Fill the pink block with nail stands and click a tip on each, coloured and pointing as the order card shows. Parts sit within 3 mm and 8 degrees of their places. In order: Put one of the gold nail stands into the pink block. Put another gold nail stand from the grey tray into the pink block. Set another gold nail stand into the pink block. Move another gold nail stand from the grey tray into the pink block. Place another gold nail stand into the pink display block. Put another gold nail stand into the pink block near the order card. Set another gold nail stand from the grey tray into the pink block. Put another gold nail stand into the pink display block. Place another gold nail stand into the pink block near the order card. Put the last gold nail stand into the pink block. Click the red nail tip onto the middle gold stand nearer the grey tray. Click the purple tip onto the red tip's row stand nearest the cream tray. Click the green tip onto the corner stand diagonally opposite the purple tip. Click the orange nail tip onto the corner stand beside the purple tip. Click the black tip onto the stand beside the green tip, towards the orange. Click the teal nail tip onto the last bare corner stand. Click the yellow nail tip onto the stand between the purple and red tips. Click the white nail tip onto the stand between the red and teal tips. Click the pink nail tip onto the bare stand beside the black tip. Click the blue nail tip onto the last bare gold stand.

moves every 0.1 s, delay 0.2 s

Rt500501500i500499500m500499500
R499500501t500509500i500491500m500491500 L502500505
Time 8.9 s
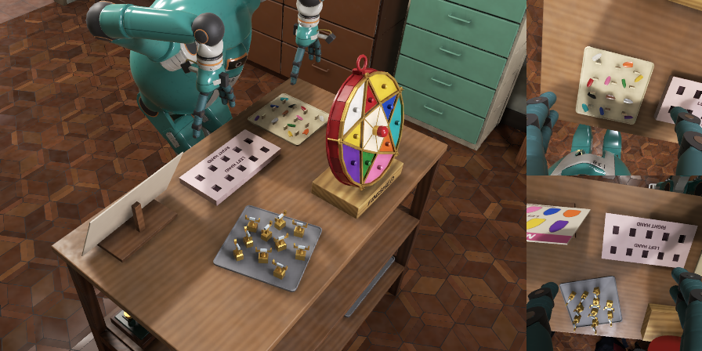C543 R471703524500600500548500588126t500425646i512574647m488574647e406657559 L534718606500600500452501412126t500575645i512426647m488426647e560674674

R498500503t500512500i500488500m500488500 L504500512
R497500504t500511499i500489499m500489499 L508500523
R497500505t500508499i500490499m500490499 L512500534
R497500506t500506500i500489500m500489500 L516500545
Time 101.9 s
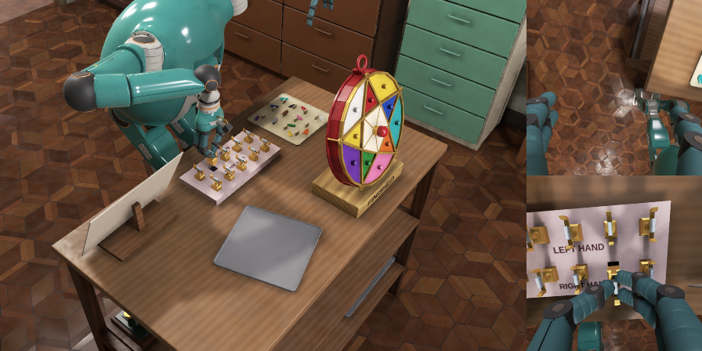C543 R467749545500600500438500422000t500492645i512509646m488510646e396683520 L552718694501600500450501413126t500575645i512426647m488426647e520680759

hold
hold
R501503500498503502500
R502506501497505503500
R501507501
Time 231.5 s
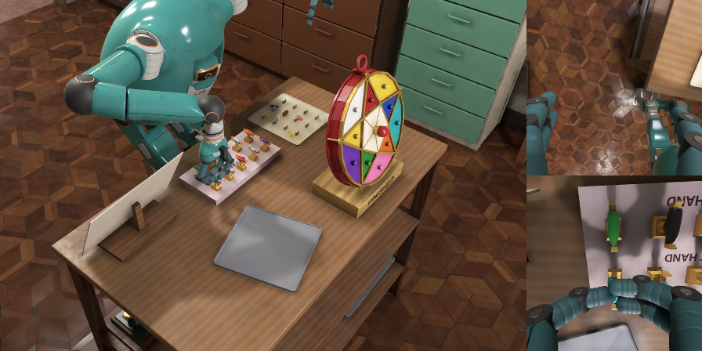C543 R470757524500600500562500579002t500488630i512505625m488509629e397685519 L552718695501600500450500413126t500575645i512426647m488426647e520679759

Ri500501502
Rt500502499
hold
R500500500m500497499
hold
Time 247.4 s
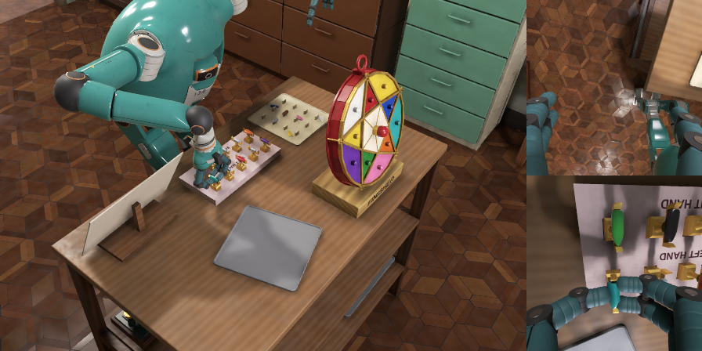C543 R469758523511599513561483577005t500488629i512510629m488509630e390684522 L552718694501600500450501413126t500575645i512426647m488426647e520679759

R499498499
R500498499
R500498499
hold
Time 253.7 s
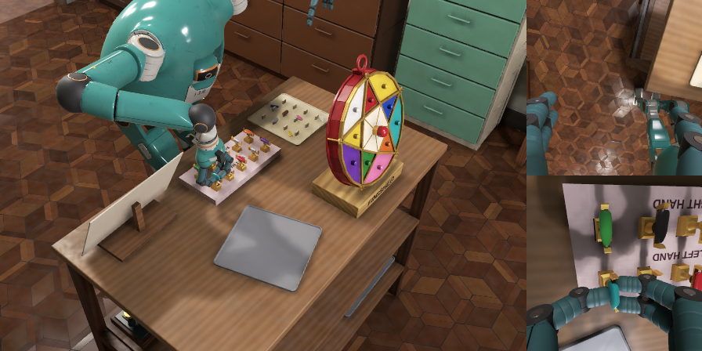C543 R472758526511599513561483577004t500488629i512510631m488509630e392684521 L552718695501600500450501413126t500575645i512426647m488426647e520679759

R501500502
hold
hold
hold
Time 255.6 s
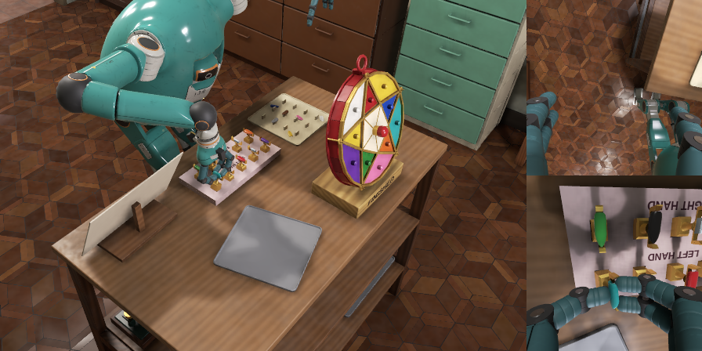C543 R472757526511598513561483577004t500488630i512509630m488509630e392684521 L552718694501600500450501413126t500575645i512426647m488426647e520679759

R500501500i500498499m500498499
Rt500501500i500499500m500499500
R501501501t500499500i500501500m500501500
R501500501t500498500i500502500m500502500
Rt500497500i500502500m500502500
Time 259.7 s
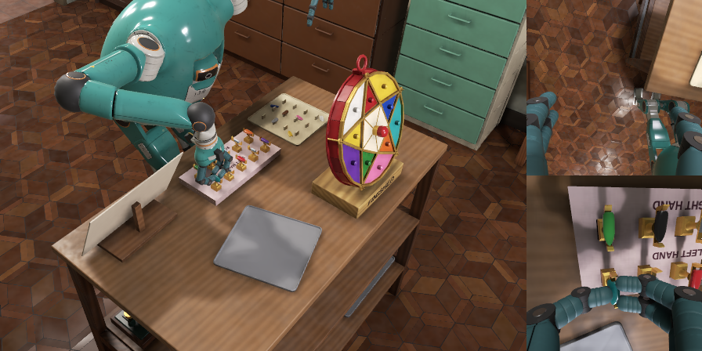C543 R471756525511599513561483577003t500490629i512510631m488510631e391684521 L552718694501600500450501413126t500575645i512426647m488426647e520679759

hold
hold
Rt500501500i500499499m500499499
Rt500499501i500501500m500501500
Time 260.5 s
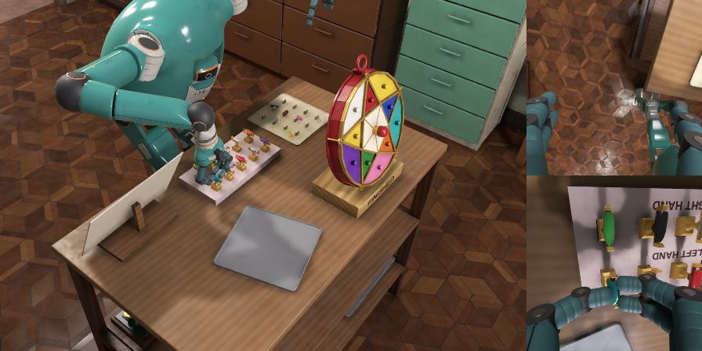C543 R471756525511599513561483577007t500488629i512511631m488512631e391684521 L552718694501600500450501413126t500575645i512426647m488426647e520679759

Rt500496500
hold
Ri500501500
hold
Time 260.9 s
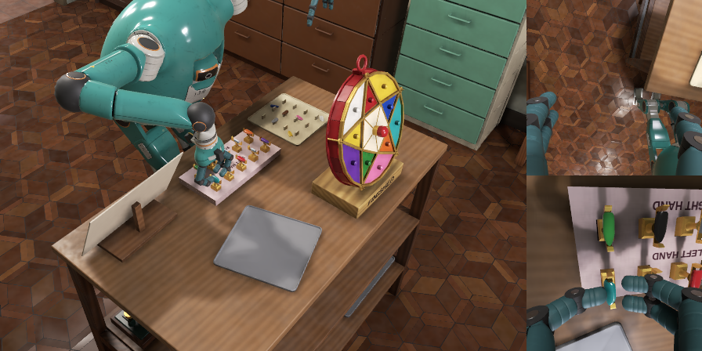C543 R471756525511599513561483577016t500483629i512516631m488516631e391684521 L552718694501600500450501413126t500575645i512426647m488426647e520679759

hold
R501501499
R501502499
R500503499501500499500
R499503499502500499500
R500502499502500499500
R501501500502500498500
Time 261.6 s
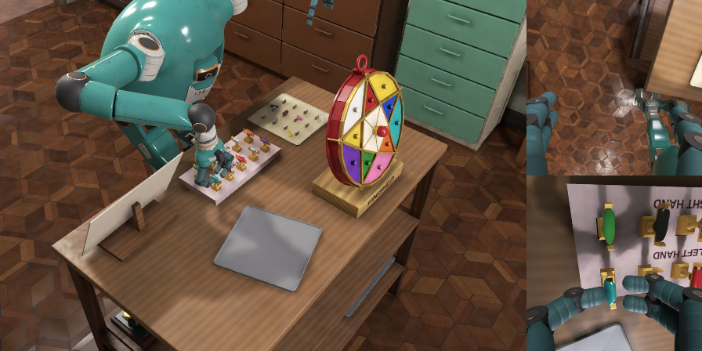C543 R471757524512598515561481577016t500483629i512516631m488516631e391684521 L552718694501600500450501413126t500575645i512426647m488426647e520679759

R501500502502500498500
R501499503502500499500
R501499503502500499500
R502499502502500498500
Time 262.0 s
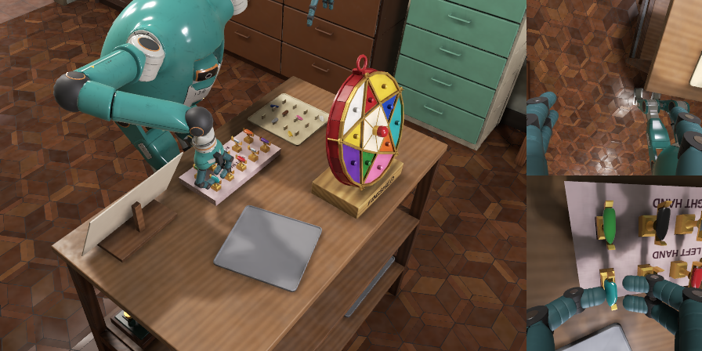C543 R471757525514597517560478577016t500483629i512516631m488516631e390684521 L552718694501600500450501413126t500575645i512426647m488426647e520679759

R502500502
R501500502501500499500
hold
hold
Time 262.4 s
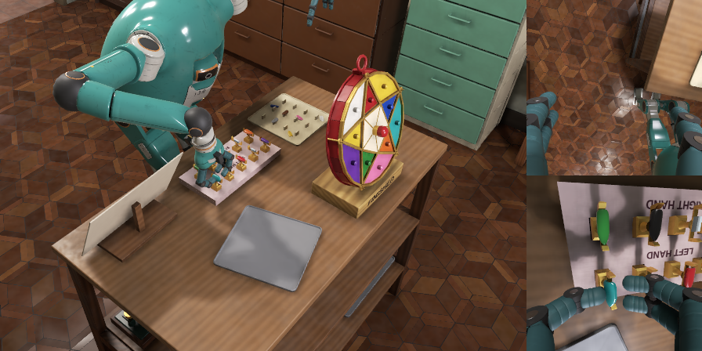C543 R472757526516597520560475576016t500483629i512516631m488516631e390684522 L552718694501600500450501413126t500575645i512426647m488426647e520679759

hold
R500501499
hold
R500499500
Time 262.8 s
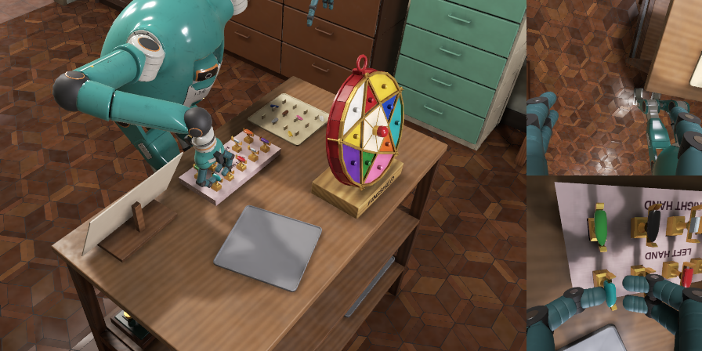C543 R472757526516597520560474576016t500483629i512516631m488516631e390684522 L552718694501600500450501413126t500575645i512426647m488426647e520679759

R501498501
R501498501
hold
R500498500
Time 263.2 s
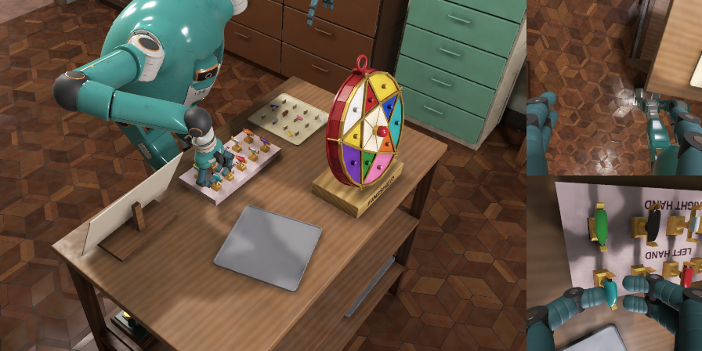C543 R472757526516597520560474576016t500483629i512516631m488516631e390684522 L552718695501600500450501413126t500575645i512426647m488426647e520679759

R500498500
R500498500
hold
hold
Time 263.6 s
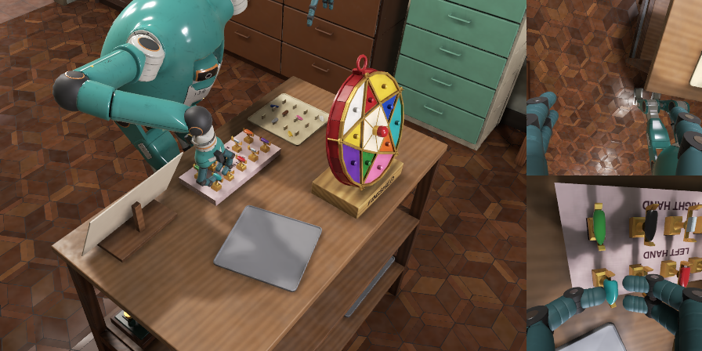C543 R472756526516597520560474576016t500483629i512516631m488516631e390684522 L552718694501600500450501413126t500575645i512426647m488426647e520679759

hold
R500501500
R500503500
R499504500
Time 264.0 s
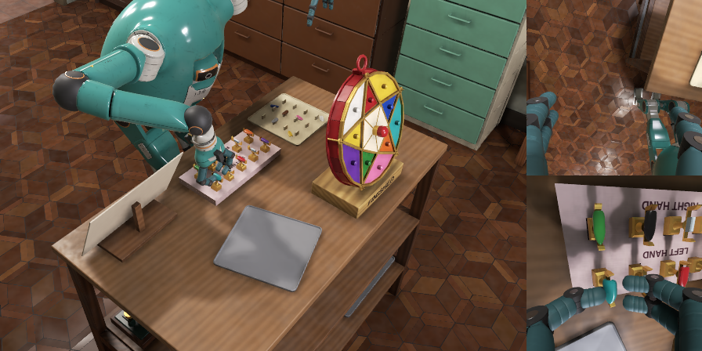C543 R472756526516597520560474576016t500483629i512516631m488516631e390684522 L552718694501600500450501413126t500575645i512426647m488426647e520679759

R499503499
R500502499
hold
hold
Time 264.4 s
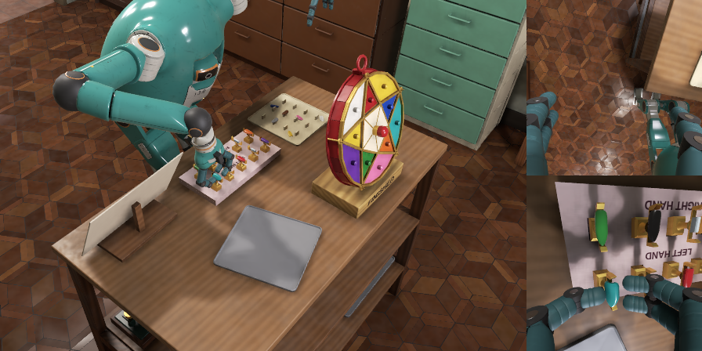C543 R472757526516597520560474576016t500483629i512516631m488516631e390684522 L552718694501600500450501413126t500575645i512426647m488426647e520679759

R500499501
R500498501
R501498500
R501499500
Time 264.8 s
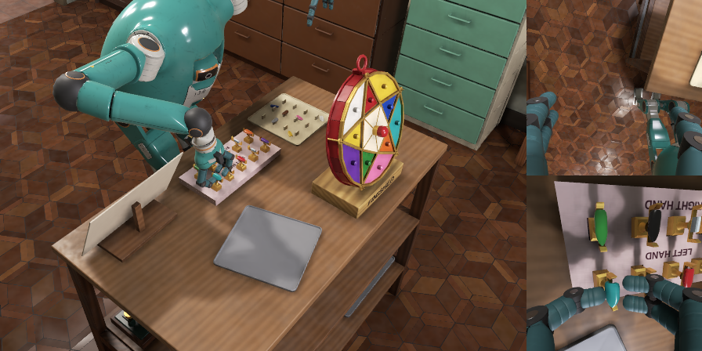C543 R472757526516597520560474576016t500483629i512516631m488516631e390684522 L552718695501600500450501413126t500575645i512426647m488426647e520679759

hold
R500499501
hold
hold
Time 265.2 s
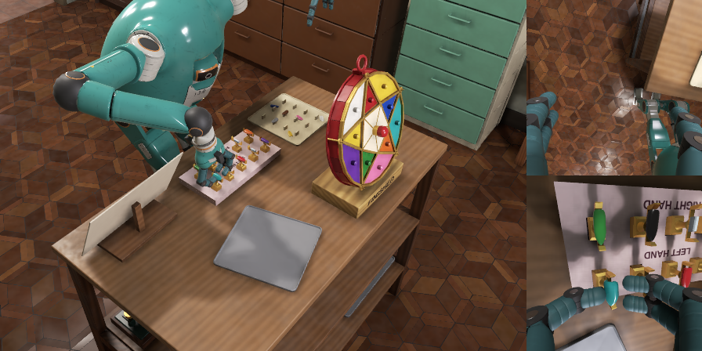C543 R472757526516597520560474576016t500483629i512516631m488516631e390684522 L552718694501600500450501413126t500575645i512426647m488426647e520679759

hold
hold
R500501499
hold
hold
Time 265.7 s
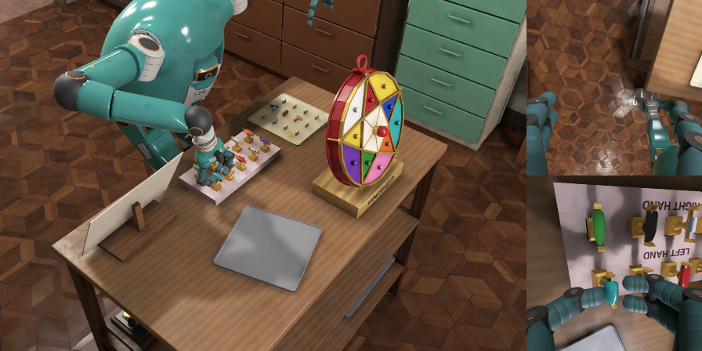C543 R472757526516597520560474576016t500483629i512516631m488516631e390684522 L552718695501600500450501413126t500575645i512426647m488426647e520679759

hold
Rt500505501i500495500m500495500
hold
Rt500505500i500495500m500495500
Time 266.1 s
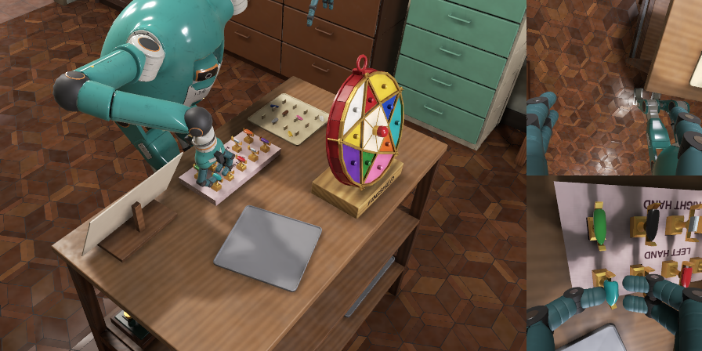C543 R472757526516597520560474576012t500485630i512514631m488514631e390684522 L552718694501600500450501413126t500575645i512426647m488426647e520679759

Rt500499500i500499500m500495500
Rt500500499i500498499m500499500
Rt500502498i500497498m500499499
hold
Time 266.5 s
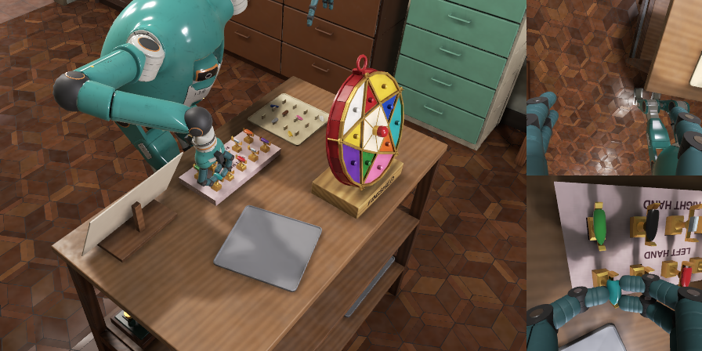C543 R472757526516597520560474576009t500486630i512513631m488511631e390684522 L552718695501600500450500413126t500575645i512426647m488426647e520679759

Rt500504498m500498499
hold
Rt500503498
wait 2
R499499500
R499498499
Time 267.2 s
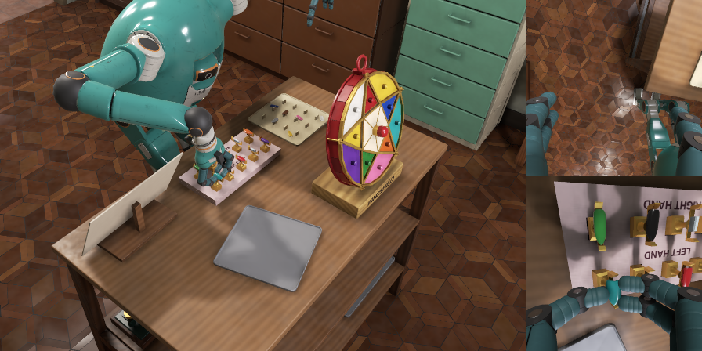C543 R472757526516597520560474576008t500486630i512512631m488511631e390684522 L552718694501600500450501413126t500575645i512426647m488426647e520679759

R499497498
R499497498
R498498498
hold
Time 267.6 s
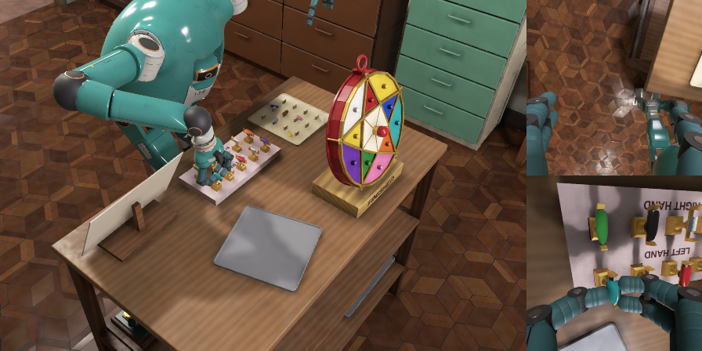C543 R472756525516597520560474576008t500486630i512512630m488511631e389683522 L552718694501600500450501413126t500575645i512426647m488426647e520679759

R499499499
hold
hold
Ri500498499m500499499
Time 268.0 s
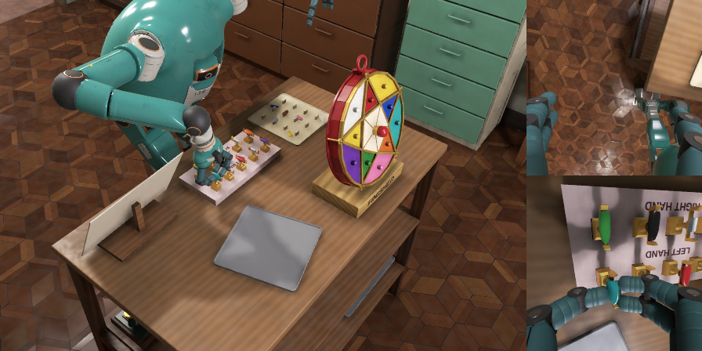C543 R471755525516597520560474576005t500488628i512511630m488509630e389683522 L552718694501600500450501413126t500575645i512426647m488426647e520679759

Rt500501500i500498500
Rt500503502i500496501m500496501
Rm500496501
Rt500503502i500496501m500496501
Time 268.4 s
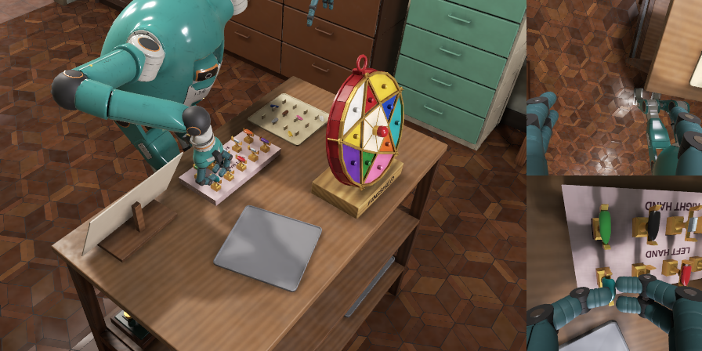C543 R471755525516597520560474576001t500490628i512509630m488508630e389683522 L552718694501600500450501413126t500575645i512426647m488426647e520679759

Rt500504501i500500499m500500499
Rt500499500i500500499m500500499
Rt500494500i500504500m500504500
Rt500489500i500509500m500509500
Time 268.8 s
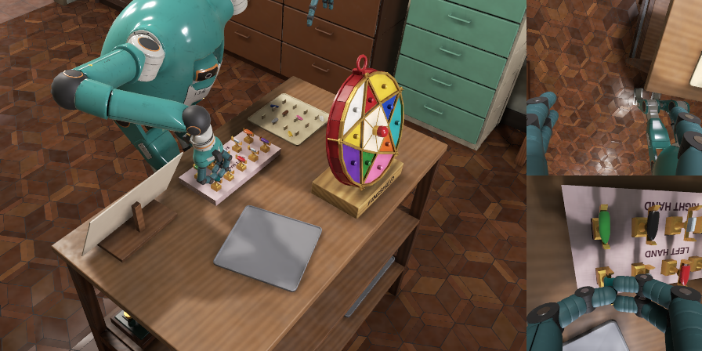C543 R471755525516597520560474576000t500493629i512507630m488507630e389683522 L552718694501600500450501413126t500575645i512426647m488426647e520679759

Rt500489501i500510500m500510500
Rt500491502m500508500
Rt500495501
Rt500499500
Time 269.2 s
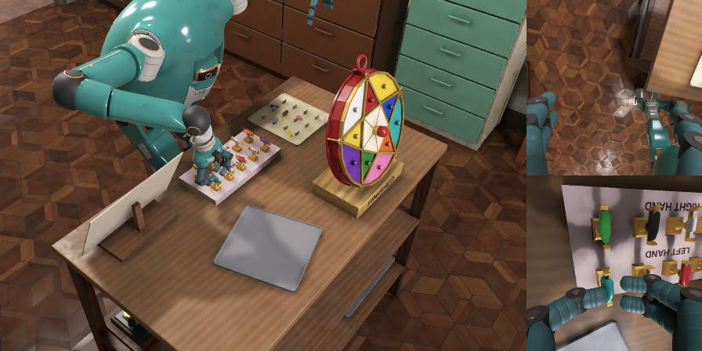C543 R471755525516597520560474576018t500481630i512517630m488516631e389683522 L552718694501600500450501413126t500575645i512426647m488426647e520679759

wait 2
R500501500499500501500
R499503499
R499504498498500501500
R499504498498500502500
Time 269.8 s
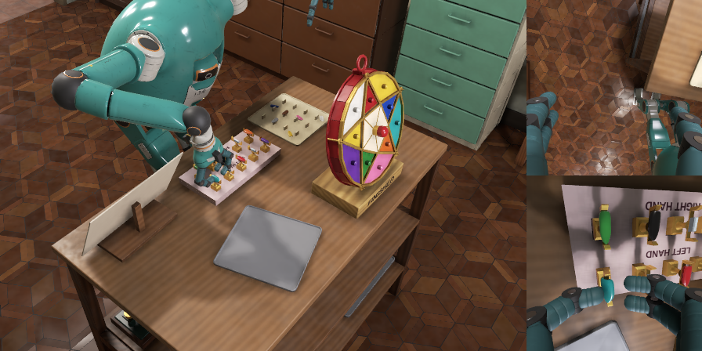C543 R471756525515597519560475576020t500481629i512518631m488518631e389683522 L552718695501600500450501413126t500575645i512426647m488426647e520679759

R499505500498500502500
R500505500
R500504500500500500500
R501503501502500499500
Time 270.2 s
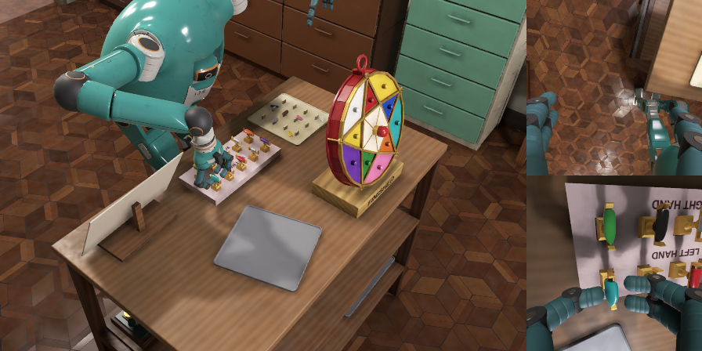C543 R471758524513598517561479577020t500481629i512518631m488518631e390684521 L552718694501600500450501413126t500575645i512426647m488426647e520679759

R501502502502500498500
R502500503502500498500
R502499503
R502499502501500499500
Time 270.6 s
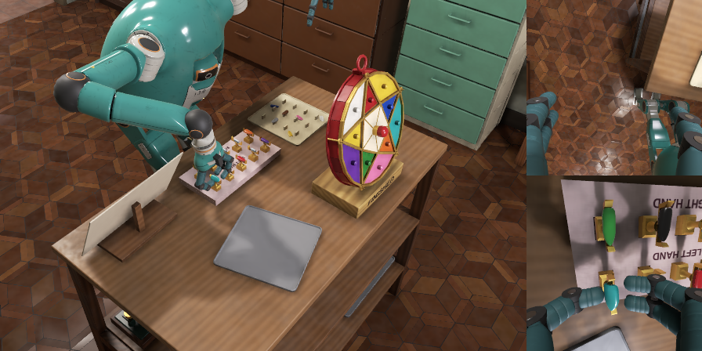C543 R471759525515597519560476576020t500481629i512518631m488518631e390684522 L552718694501600500450501413126t500575645i512426647m488426647e520679759

R502499502
R502499502
hold
hold
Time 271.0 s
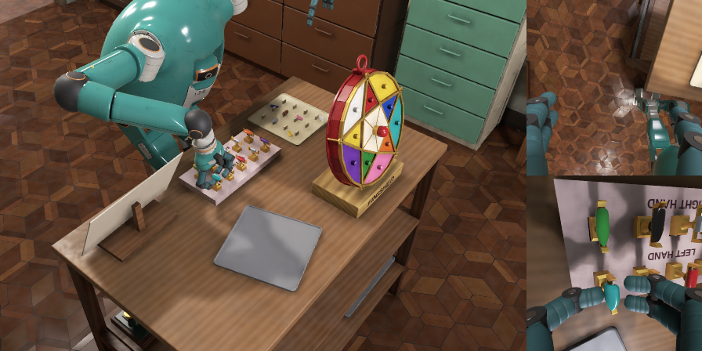C543 R472758526516597520560474576020t500481630i512518631m488518631e390684521 L552718694501600500450501413126t500575645i512426647m488426647e520679759

hold
R500499500
hold
R500499500
hold
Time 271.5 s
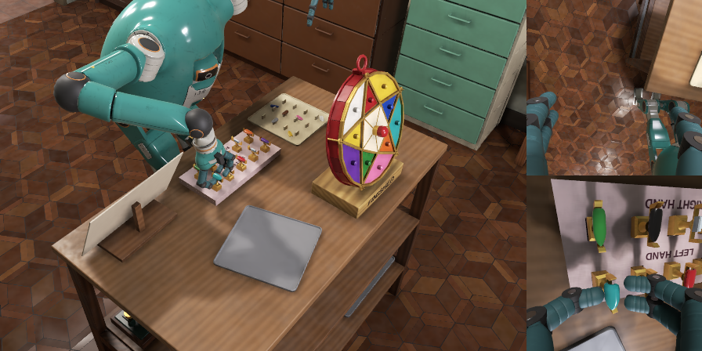C543 R472758526516597520560474576020t500481630i512518631m488518631e390684521 L552718694501600500450501413126t500575645i512426647m488426647e520679759

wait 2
Rt500506500i500495500m500495500
hold
Ri500495500m500495500
Rt500499500i500499500m500495500
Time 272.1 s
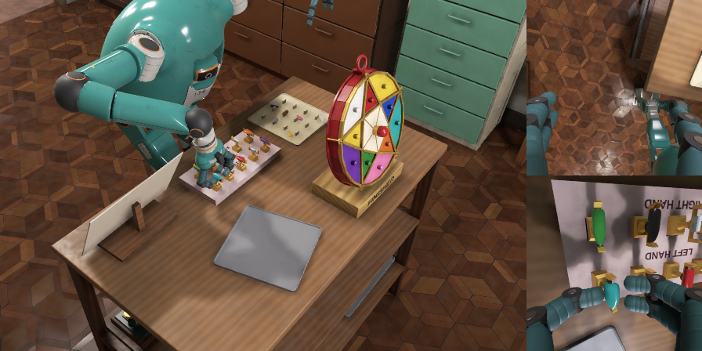C543 R472758526516597520560474576015t500484630i512516631m488516631e390684521 L552718694501600500450501413126t500575645i512426647m488426647e520679759

Rt500499499i500499499m500499499
Rt500502498i500498499m500499499
hold
Rm500499499
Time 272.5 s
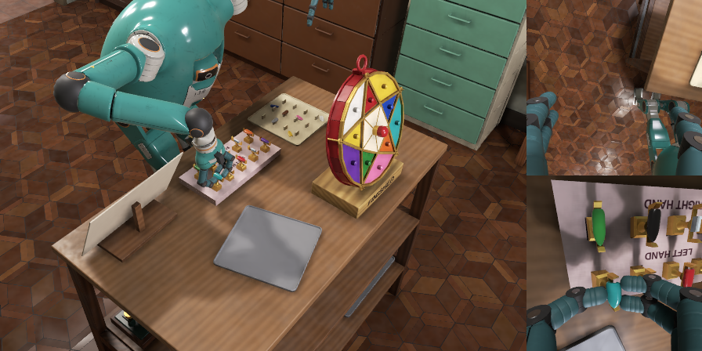C543 R472758526516597520560474576012t500484629i512514630m488513631e390684521 L552718695501600500450501413126t500575645i512426647m488426647e520679759

Ri500498499
Rm500498499
hold
hold
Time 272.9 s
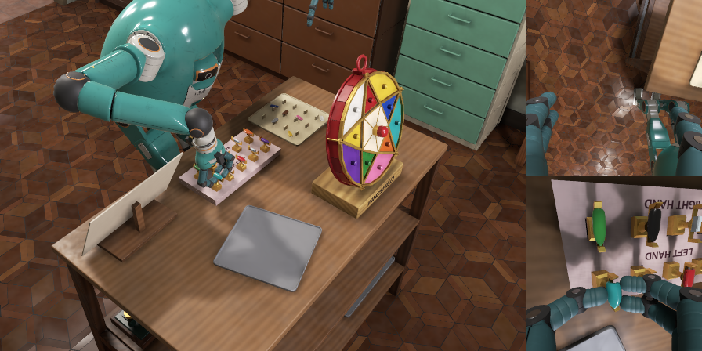C543 R472758526516597520560474576011t500485629i512514630m488513630e390684521 L552718694501600500450501413126t500575645i512426647m488426647e520679759

R499499499
R498498499
R498498498
R499498498
R498498497
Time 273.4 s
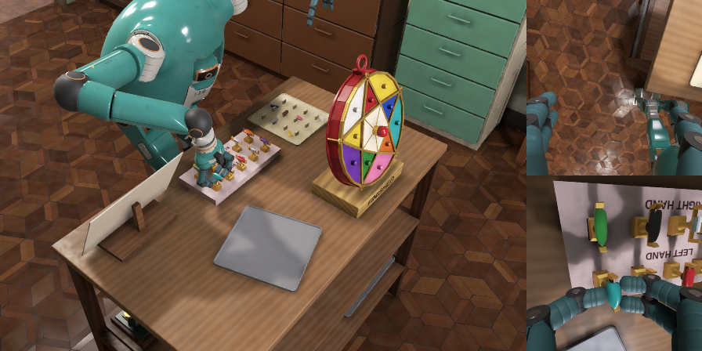C543 R472757526516597520560474576011t500485629i512513630m488512630e390684522 L552718694501600500450501413126t500575645i512426647m488426647e520679759

hold
R499499499
hold
hold
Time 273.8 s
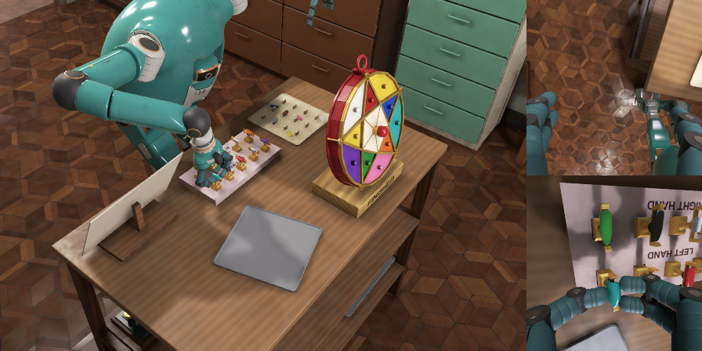C543 R471757525516597520560474576010t500485629i512513630m488512630e389683522 L552718694501600500450501413126t500575645i512426647m488426647e520679759

hold
R501502500
R501503501
R501503502
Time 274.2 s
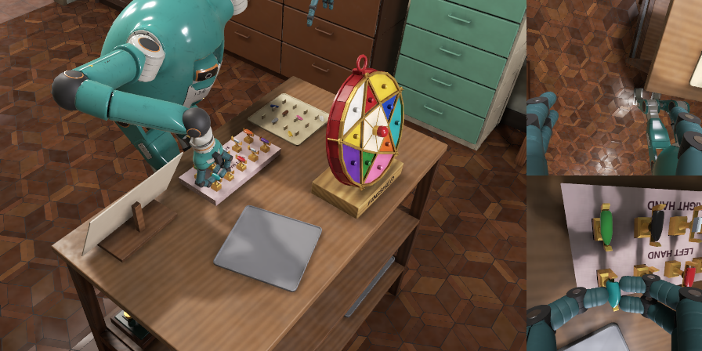C543 R471757525516597520560474576010t500486629i512513630m488512630e389683522 L552718694501600500450501413126t500575645i512426647m488426647e520679759

R502502503
R503501504501500499500
R503502504502499499500
R502502503503499499500t500501501
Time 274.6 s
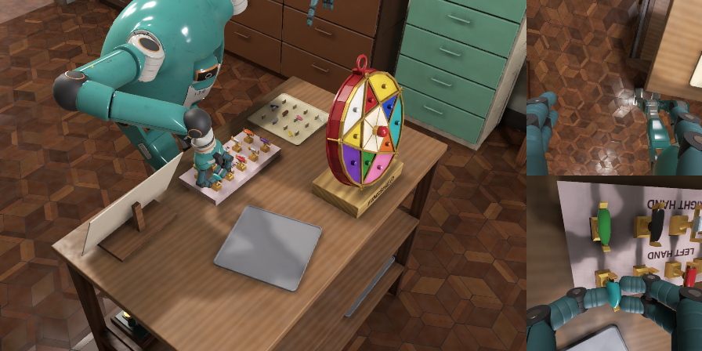C543 R472758526517596520560474576010t500486628i512513630m488512630e390684522 L552718695501600500450501413126t500575645i512426647m488426647e520679759

R502501502503500498500
R501501502503501498500
R501501502503500498500
R502501502i500498499
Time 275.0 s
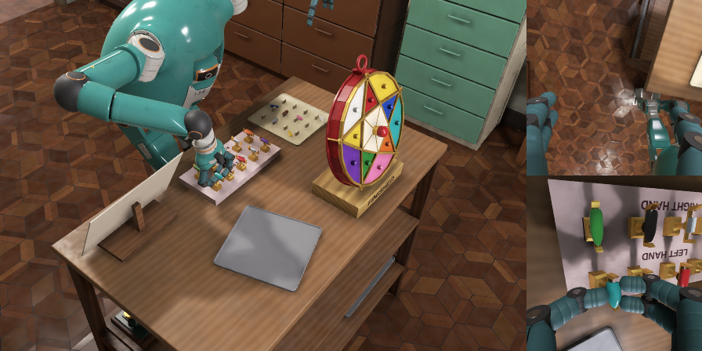C543 R473758527519595524559470575010t500486628i512513630m488512630e390684522 L552718694501600500450501413126t500575645i512426647m488426647e520679759

hold
hold
Rt500502500i500498499m500498499
hold
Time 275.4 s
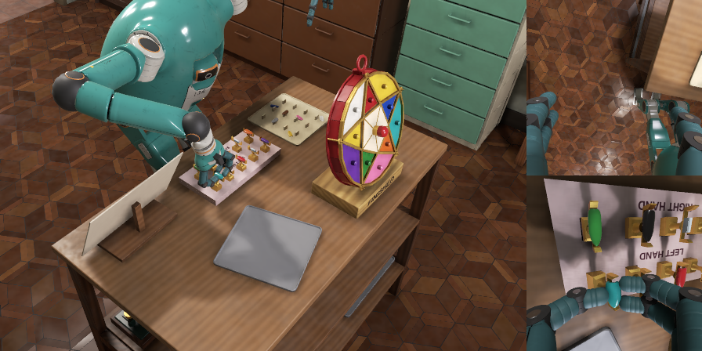C543 R473758527520595526558468574009t500486628i512513630m488512630e389684522 L552718694501600500450501413126t500575645i512426647m488426647e520679759

hold
R501500502
R501499502
hold
R501498502m500498499
R501497502
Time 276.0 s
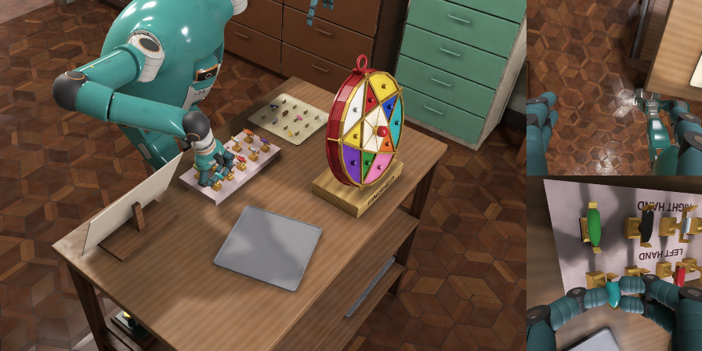C543 R473757527520595526558468574009t500486628i512512630m488512630e389684522 L552718694501600500450501413126t500575645i512426647m488426647e520679759

R501497501t500502500m500498499
R500498499t500502500i500498500
R500498499
Rm500498499
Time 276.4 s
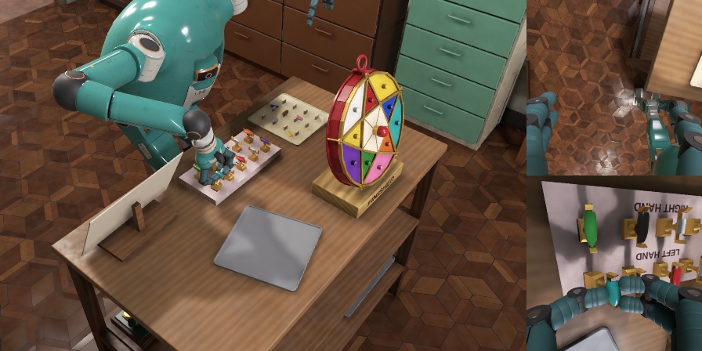C543 R473756528520595526558468575009t500486629i512512630m488511630e389684522 L552718695501600500450500413126t500575645i512426647m488426647e520679759

Rt500503499i500498499
Rm500498499
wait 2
R499500499502500499500
R499501499505499498500
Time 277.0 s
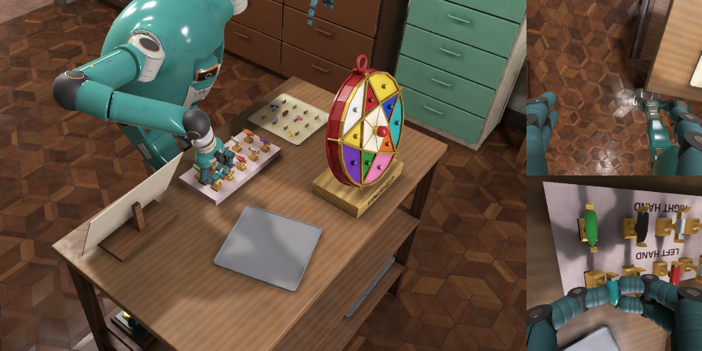C543 R473756528520595526558468574008t500486630i512512630m488511630e389684522 L552718694501600500450501413126t500575645i512426647m488426647e520679759

R499502499507499499500
R499502499507498500500
R500501498507498501500
R500501498508497501500
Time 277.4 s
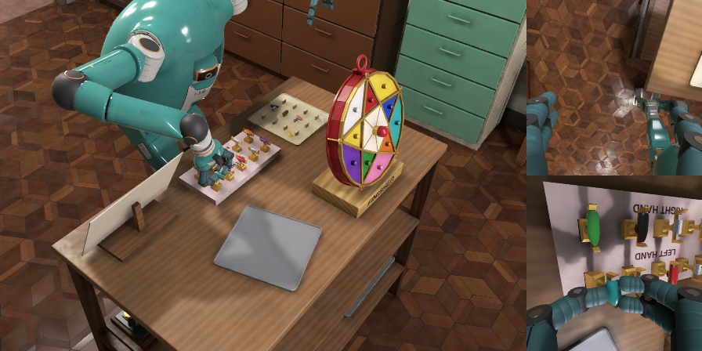C543 R473756527521592533557461572008t500486630i512512630m488511630e390684522 L552718694501600500450501413126t500575645i512426647m488426647e520679759

R499501499508497502500
R500501499507497503500
R500500500506497503500
R500500500505497503500
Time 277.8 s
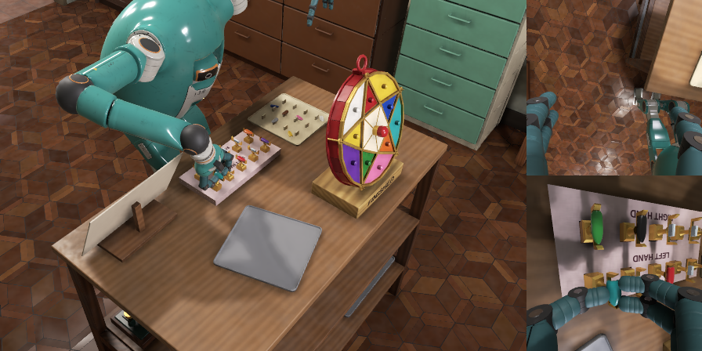C543 R473756527517588545555454570008t500487630i512512631m488511630e393686520 L552718695501600500450500413126t500575645i512426647m488426647e520679759

R500500500503498502500
hold
hold
hold
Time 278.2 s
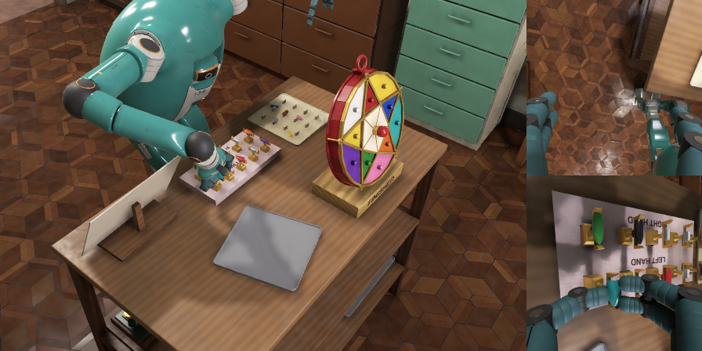C543 R473756527513586550554452569008t500487630i512512631m488511630e396687519 L552718694501600500450501413126t500575645i512426647m488426647e520679759

hold
hold
R499501500t500503498i500496498m500498500
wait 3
R499500500
